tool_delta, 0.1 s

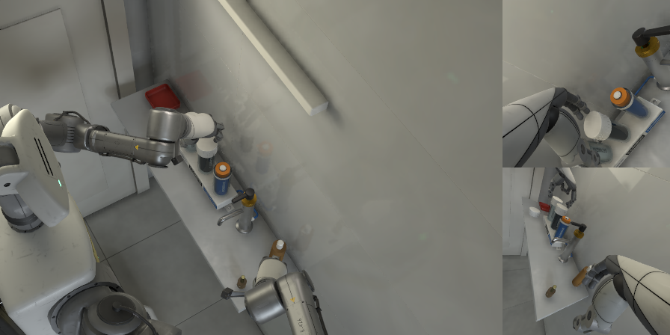R 145 1418 489, -1 100 0, 30 0 95, 60, tips 12 13 134, 26 88 135, 7 89 135, -11 43 71. L -29 1399 892, -10 96 26, -91 1 -41, 70, tips 12 -9 134, 27 -97 135, 7 -93 135, -11 -43 71. Base. Camera 1600, 7 86 50, 100 -8 0

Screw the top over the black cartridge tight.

R500500500500500500501t500500500i500500500m500500500r500500500 L498485495498510489499t499500500i499503500r500500499 B500500500
